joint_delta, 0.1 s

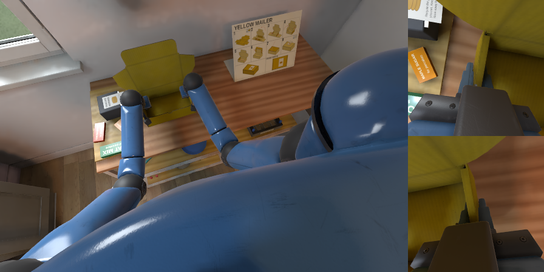R joints -4 15 93 -5 -81 9, 625 -195 116, 46 -5 -89, -10 -100 0, 13. L joints -19 23 81 -7 -76 14, 650 44 116, 47 -4 -88, -10 -100 0, 13. Torso joints 708. Base. Camera 85 -26 831, 37 -18 -91, -43 -90 0

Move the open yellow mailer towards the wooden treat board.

R499502508502494503491 L498504506500488499491 T475 B500500500
